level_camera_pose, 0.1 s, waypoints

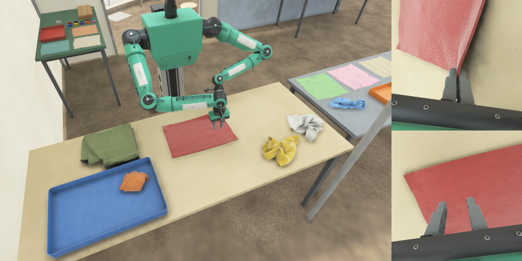R 113 989 993, 1 100 2, -96 1 -29, 34. L 143 1060 1218, 5 76 -65, -27 64 72, 3. Base. Camera 1870, -1 72 70, 100 2 0
R528747498501600502404501471034 L536765555505576435473564572003 B500500500

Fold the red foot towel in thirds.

R543751496500600500406500467034 L535765554505576435473564572000 B500501500
